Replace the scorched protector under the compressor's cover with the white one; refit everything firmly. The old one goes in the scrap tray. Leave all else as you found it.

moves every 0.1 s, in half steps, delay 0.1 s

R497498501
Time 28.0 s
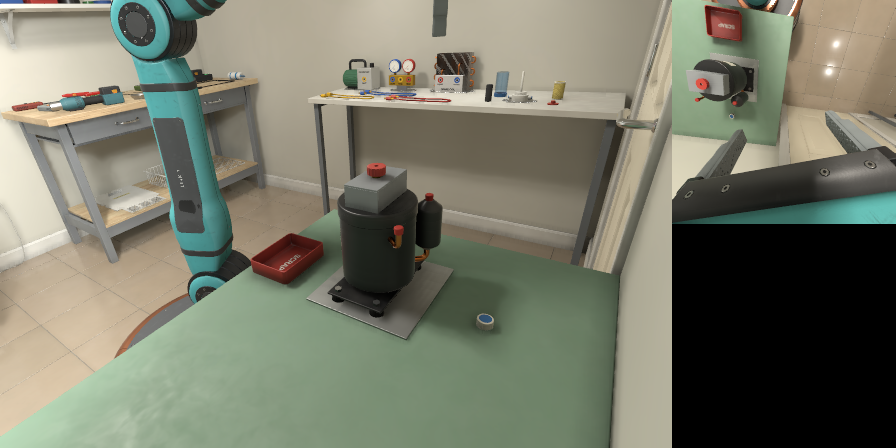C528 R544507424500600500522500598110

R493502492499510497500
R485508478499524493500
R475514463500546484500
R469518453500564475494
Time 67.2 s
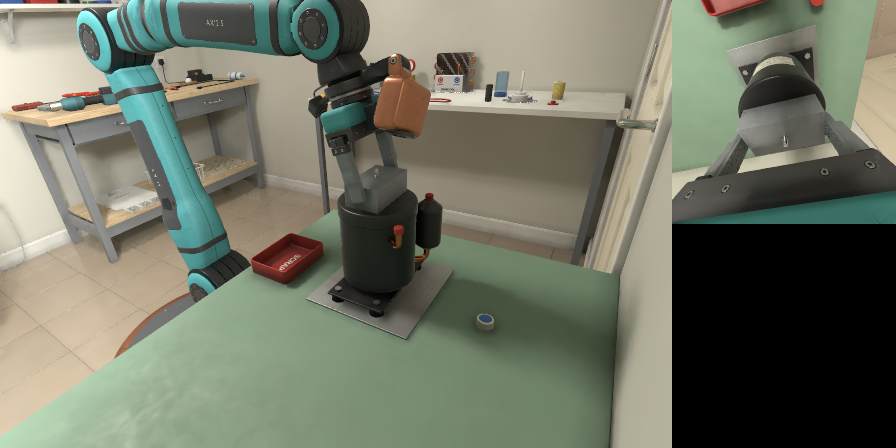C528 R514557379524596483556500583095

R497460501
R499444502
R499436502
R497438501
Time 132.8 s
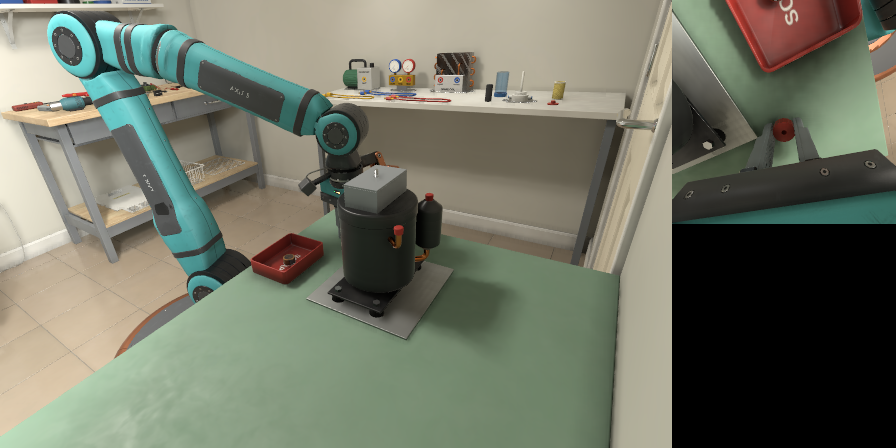C528 R501602418500600500431500572026

R500454500499492497500
R502422497494480485500
R505398491490466474500
R511380485483452465500
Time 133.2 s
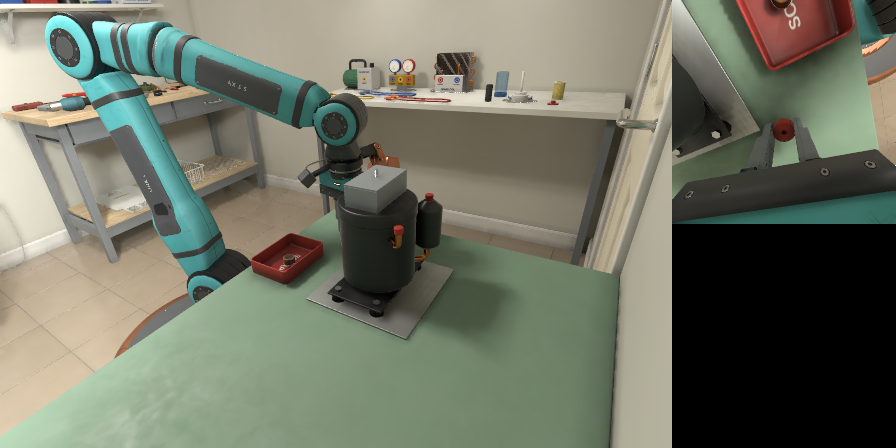C528 R501593417505600499426504567026

R515372478478442462500
R517370470475434472500
R515374460474430485500
R517380450474428501500
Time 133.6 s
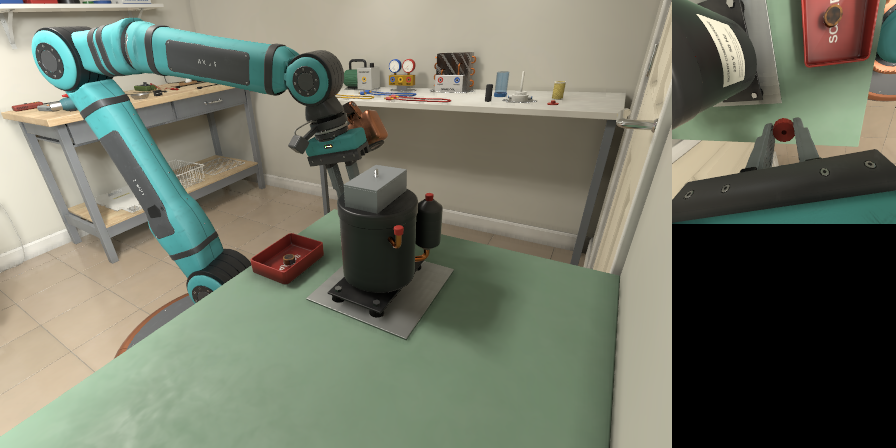C528 R504571413526596492411527536026

R518386439474426509500
R522396428478426515500
R522408416481428521500
R523426405493432533500
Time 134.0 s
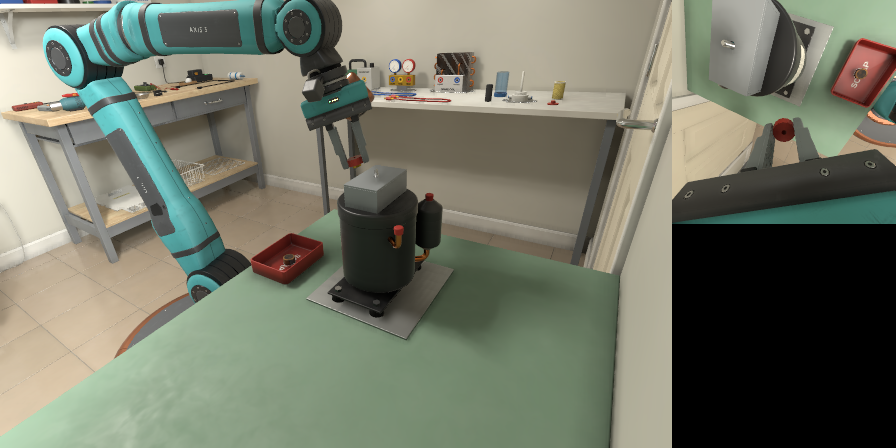C528 R507552403525596490404524490026

R524444396503438543500
R525470399509448542500
R521492411511460534500
R512514438507474520500
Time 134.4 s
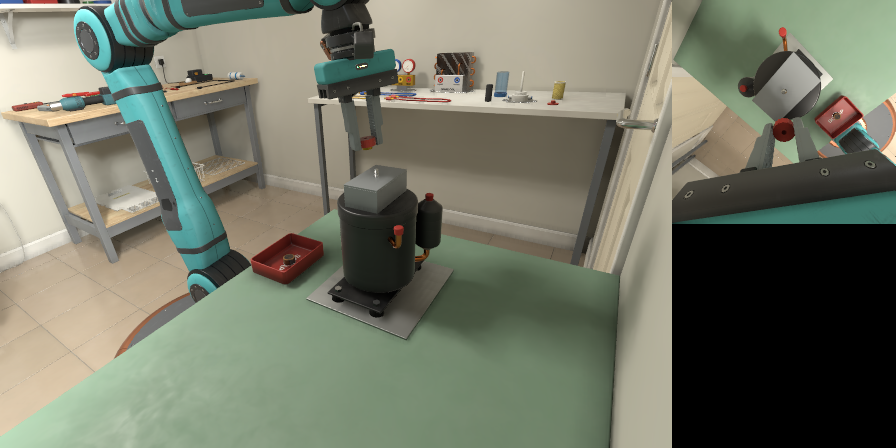C528 R512543386506600497411504455026

R506526464503486511500
R502522488
hold
hold
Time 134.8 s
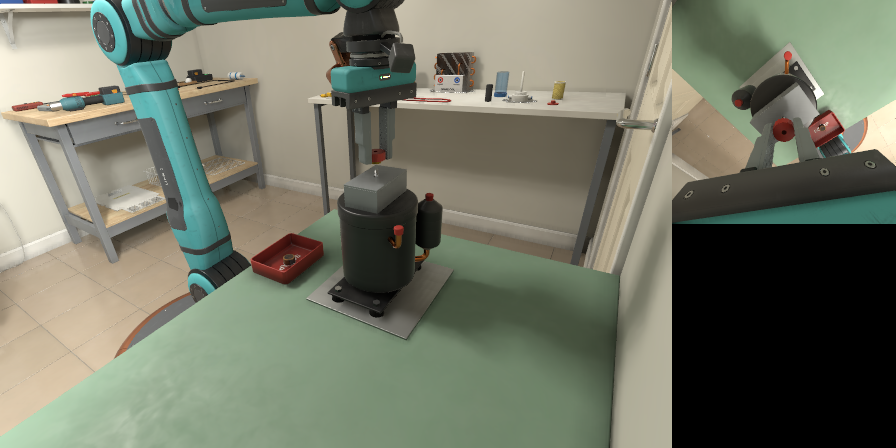C528 R513547379500600500415499448026

hold
R497506501
R497514501501498498500
R497520501
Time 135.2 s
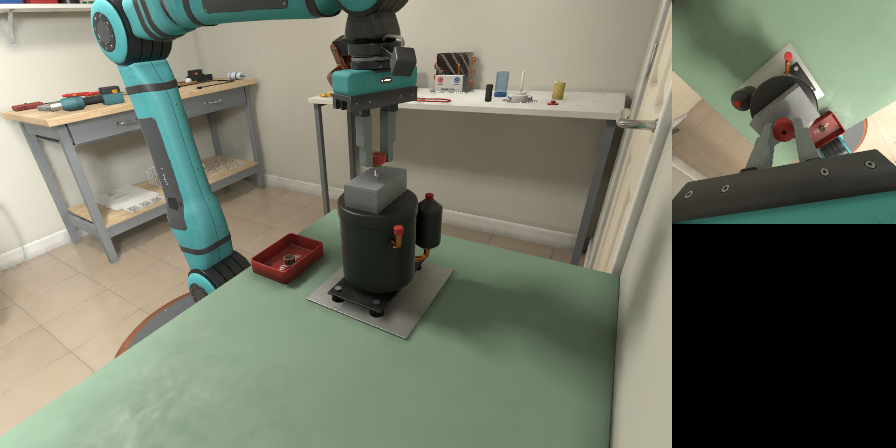C528 R513547379500600500415499448026

R497520501
R499512502
R499504502500508500500
R497502501500546500500
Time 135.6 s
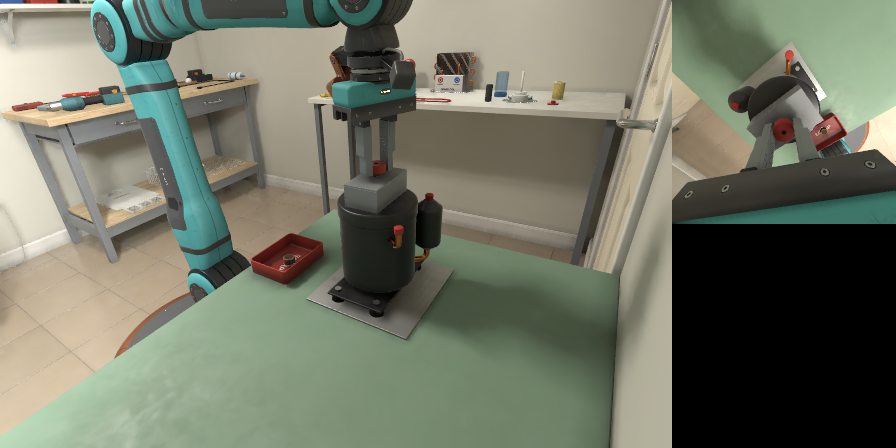C528 R513550379500600500415500447026

R497502501500592500500
R497502501500624500500
R497502501500636500500
R499502502500638500500
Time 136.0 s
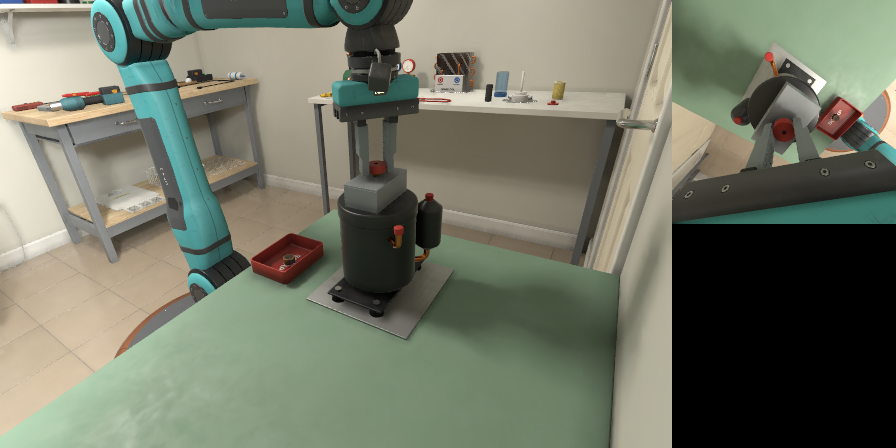C528 R513550379500600500400500497026

R499502502500640500500
R499502502500640500500
R499502502500640500500
R499502502500640500500
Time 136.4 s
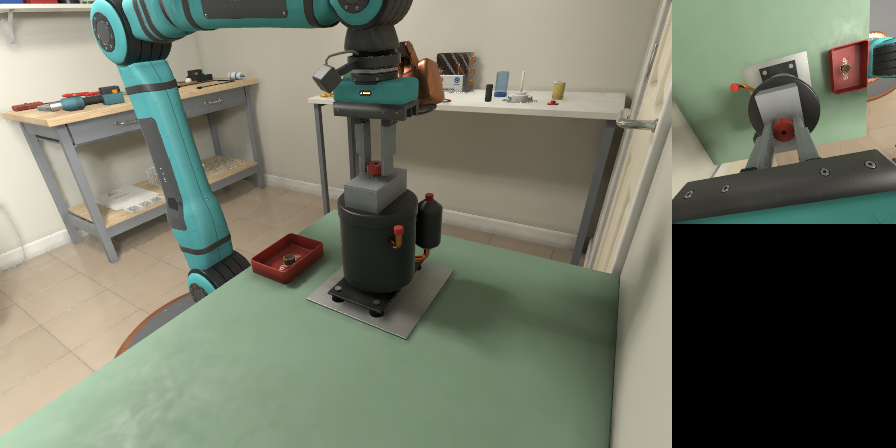C528 R513550379500600500431500572026

R499502502500640500500
R499502502500640500500
R500502500500640500500
R500502500500640500500
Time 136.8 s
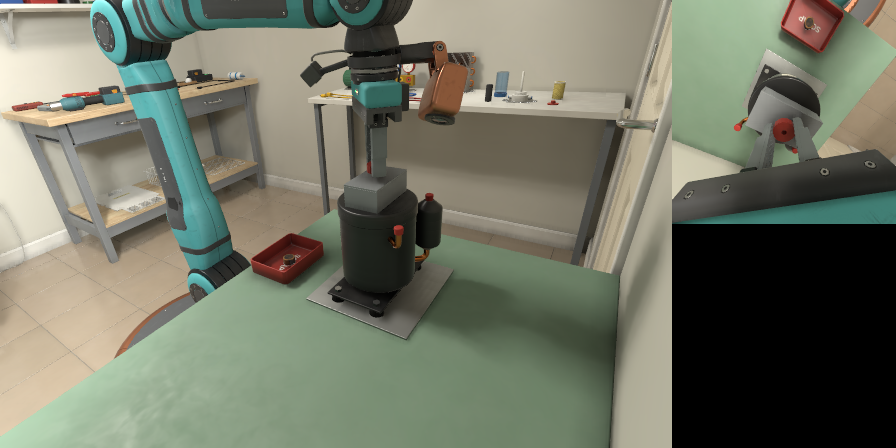C528 R513550379500600500507500600026

R500502500500640500500
R500502500500640500500
R500502500500640500500
R500502500500640500500
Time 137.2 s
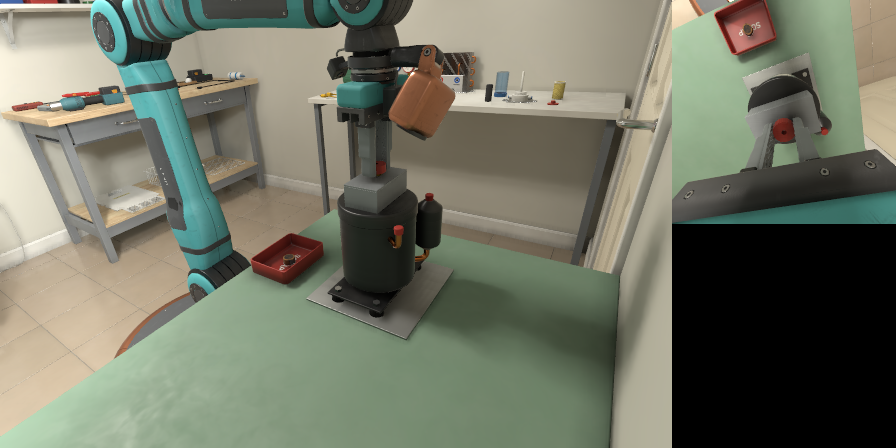C528 R513550379500600500579500562026

R498502499500640500500
R498502499500640500500
R498502499500640500500
R498502499500640500500
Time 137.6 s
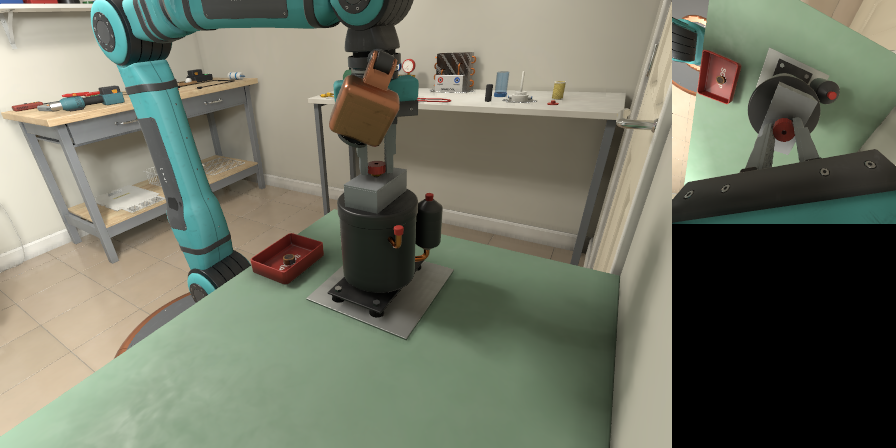C528 R513550379500600500599500483026

R498502499500640500500
R498502499500640500500
R498502499500640500500
R498502499500640500500
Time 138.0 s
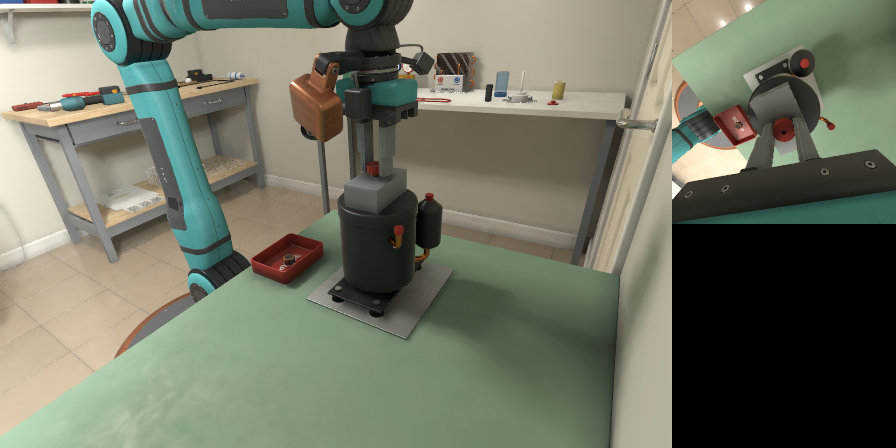C528 R513551379500600500554500416026

R498502499500632500500
R498502499500594500500
hold
hold
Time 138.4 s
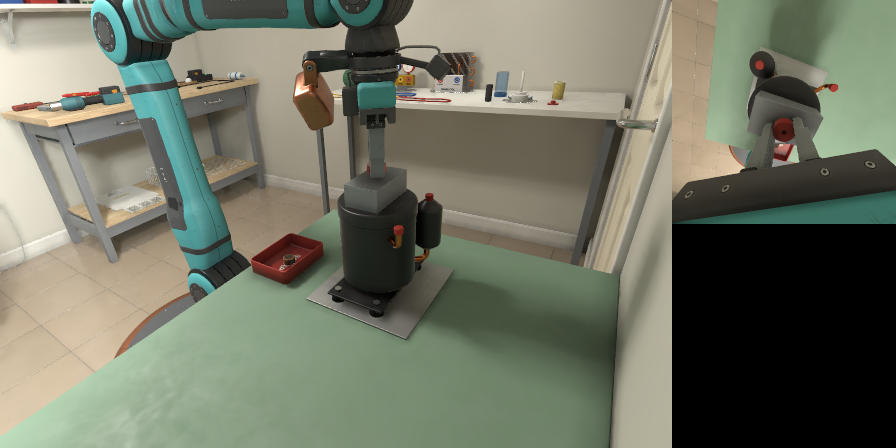C528 R513551379500600500488500401026

hold
R497502501500502500500
hold
hold
R497498501500500500500
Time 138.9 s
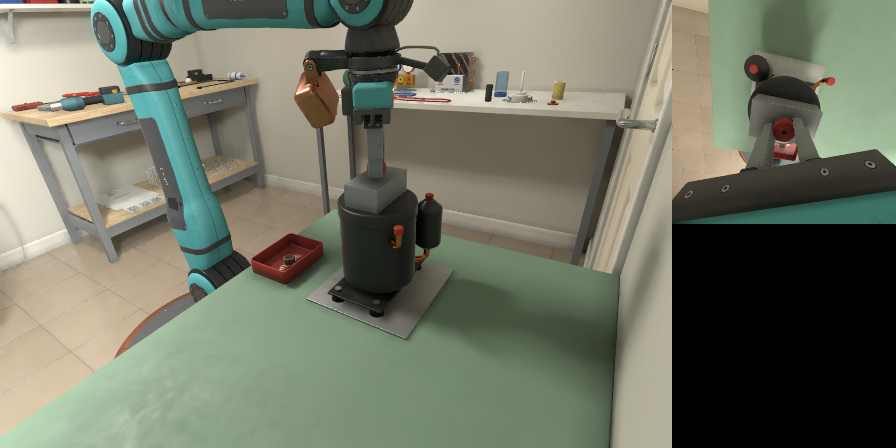C528 R513551379500600500484500401026

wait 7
R497498501500492500510
R497500501500454500500
R497500501500410500500
R500500500500378500500
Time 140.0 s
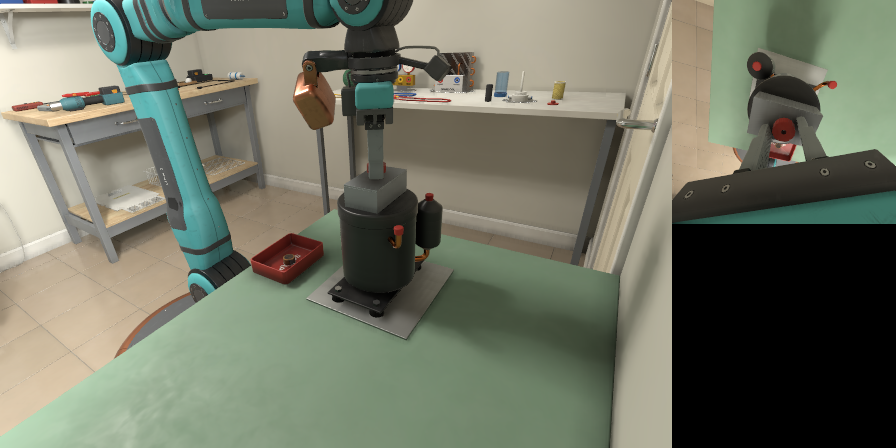C528 R513551379500600500507500400036

R500500500500366500500
R499498502500362500500
R497498501498362499500
R497496501498362499500
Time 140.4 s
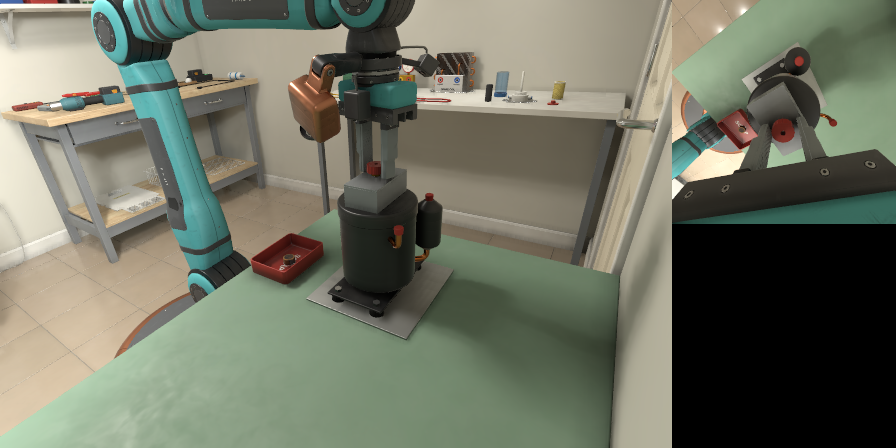C528 R513551379500600500578501437036

R497498501498362499500
R499498502500360500500
R499498502500360500500
R499498502500362500500
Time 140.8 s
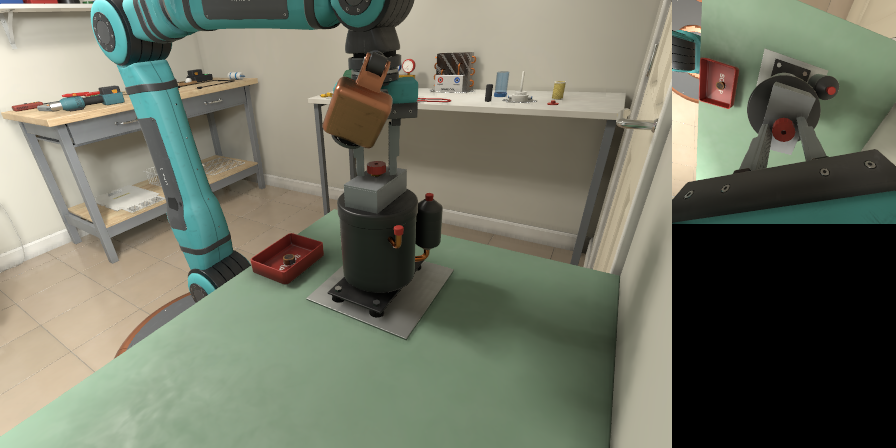C528 R513551379499600500599501516036

R497498501501362498500
R497496501501362498500
R497496501501362498500
R499496502500362500500
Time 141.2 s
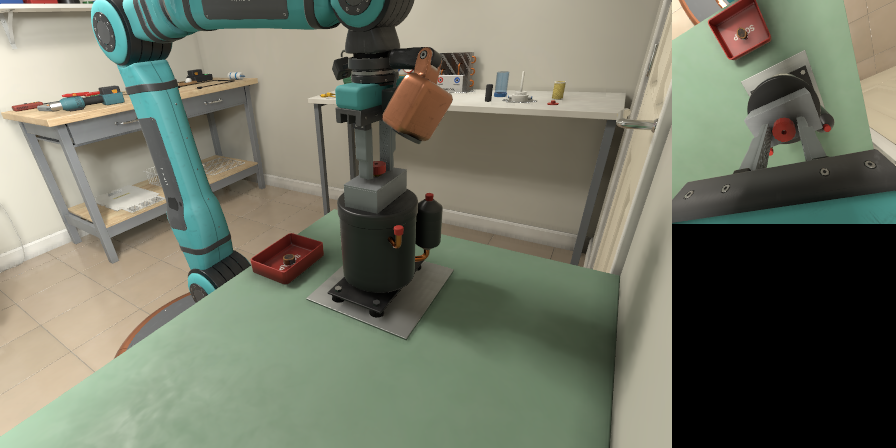C528 R513551379500600500555500584036

R499498502500362500500
R499498502500362500500
R497498501501362498500
R497498501501362498500
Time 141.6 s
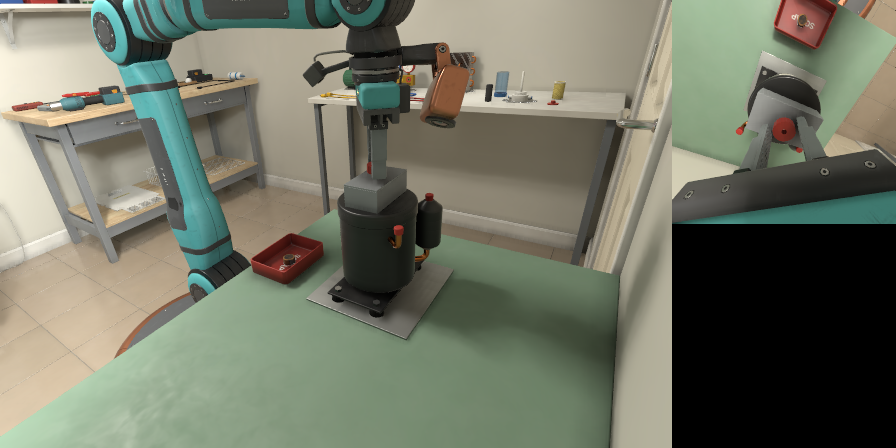C528 R513551379500600500475500597036

R497498501501362498500
R497498501500362500500
R497498501500362500500
R499498502500360500500
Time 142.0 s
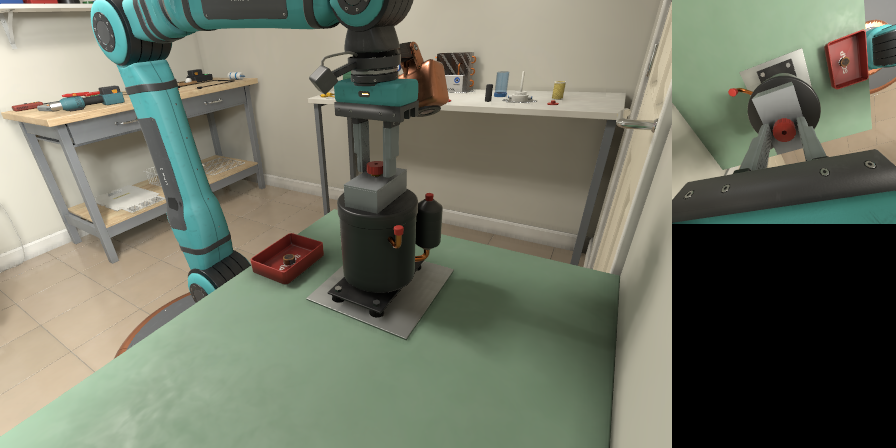C528 R513551379500600500411500546036

R499498502500360500500
R499498502500362500500
R497498501500378500484
R497498501500454500500
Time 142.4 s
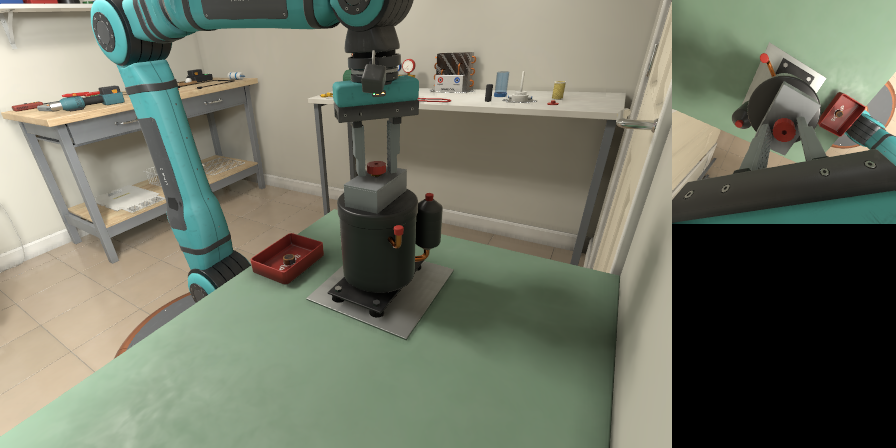C528 R513551379500600500406500467032

R498498499500542500500
R500498500500608500500
R500498500500632500500
R500498500500640500493
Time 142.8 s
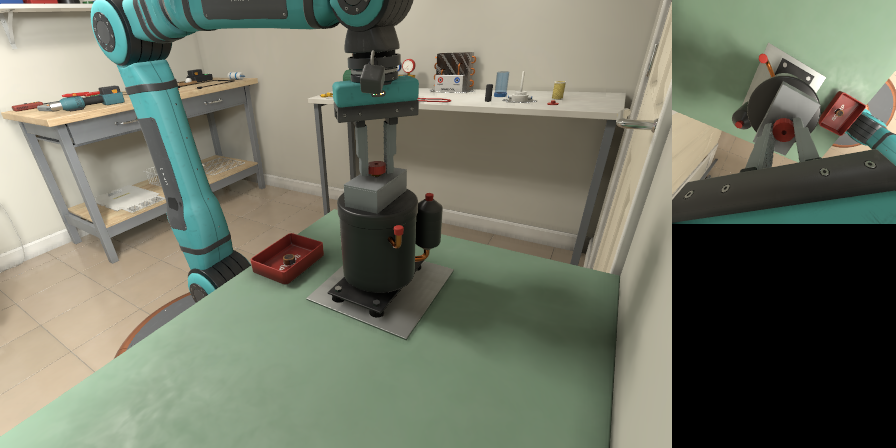C528 R513551379500600500400500507027

R500498500500640500500
R500498500500640500500
R500498500500640500500
R500498500500640500500
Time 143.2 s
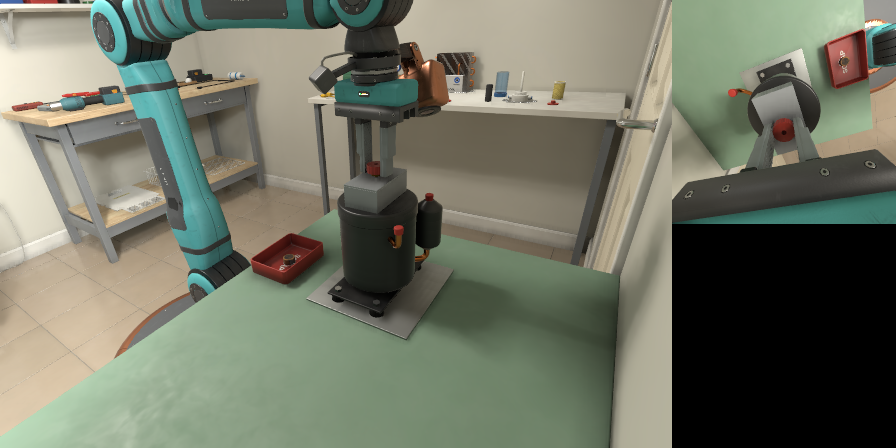C528 R513551379500600500439500579026

R500498500500640500500
R500498500500640500500
R500498500500640500500
R500498500500638500500
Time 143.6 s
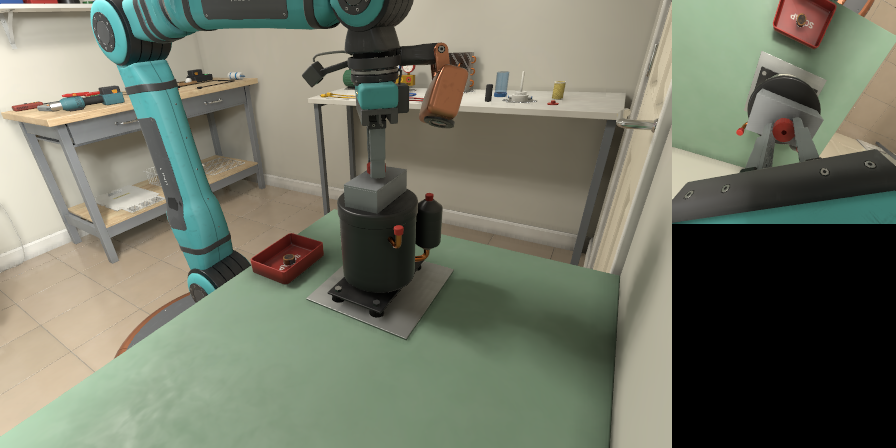C528 R513551379500600500518500598026

R500498500500638500500
R500498500500640500500
R500498500500640500500
R500498500500640500500
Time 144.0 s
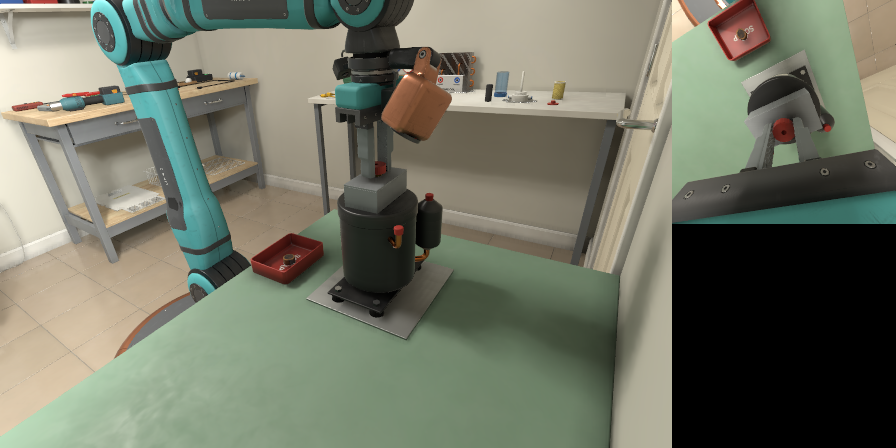C528 R513551379500600500585500553026

R498498499500640500500
R498498499500640500500
R498498499500640500500
R500498500500640500500
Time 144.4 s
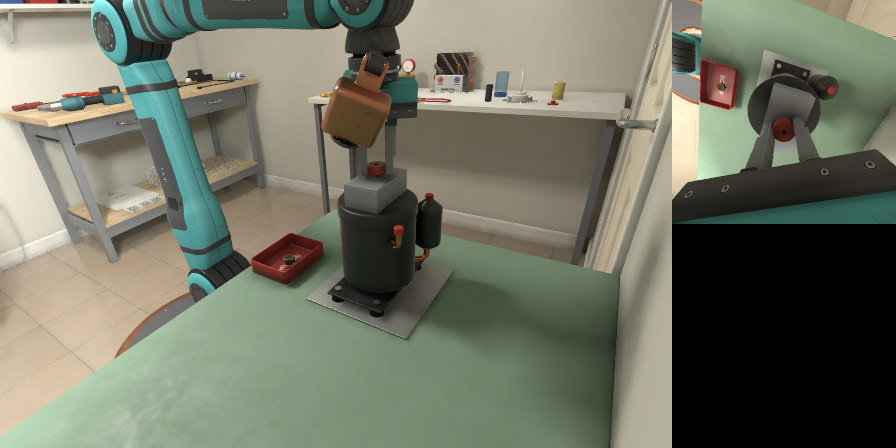C528 R513551379500600500596500473026

R500498500500640500500
R500498500500640500500
R500498500500640500500
R498498499500638500500
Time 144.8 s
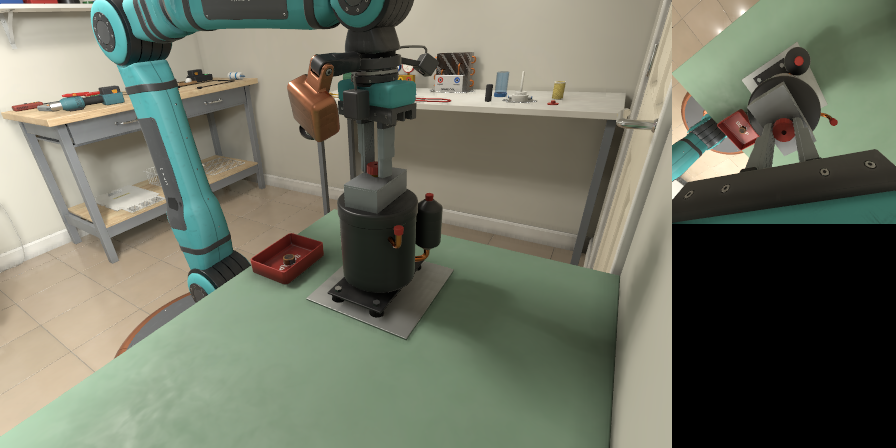C528 R513551379500600500544500410026

R498498499500632500500
R498498499500594500500
hold
hold
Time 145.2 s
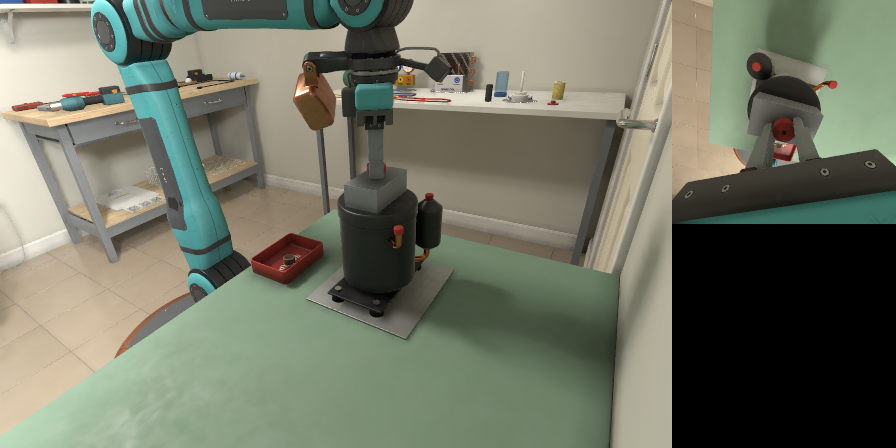C528 R513551379500600500486500401026

hold
hold
R500498500500454500510
R498498499500408500500
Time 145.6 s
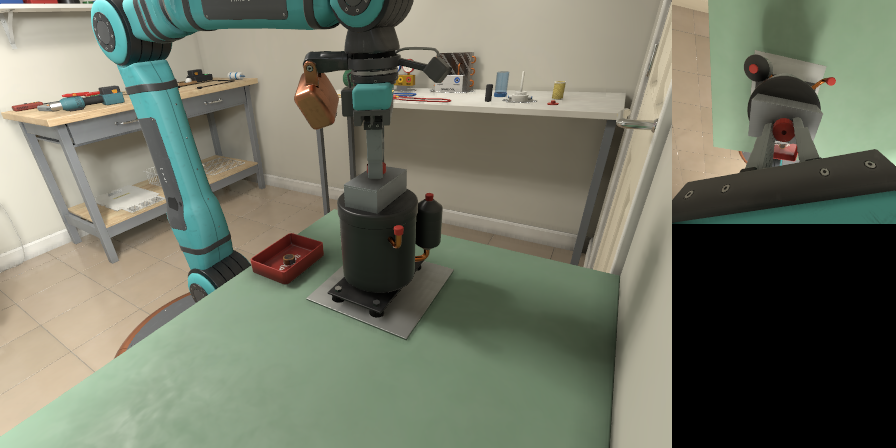C528 R513551379500600500490500400033

R497498501500374500500
R497498501500364500500
R499496502498362499500
R499498502498362499500
